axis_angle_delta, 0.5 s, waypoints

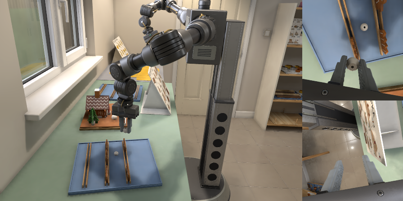R 312 -297 341, -48 24 -84, 87 3 -49, 40. L 401 488 108, 0 1 -100, 97 -24 0, 24. Base. Camera 229 1401 636, 6 -92 -38, -100 -8 3

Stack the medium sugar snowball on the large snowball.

right position: 0.0 0.0 0.0
left position: 8.0 -17.9 0.6; rotation: -0.01 0.00 -1.00 25.4; gripper: 0.1
base: 0.0 0.0 0.0
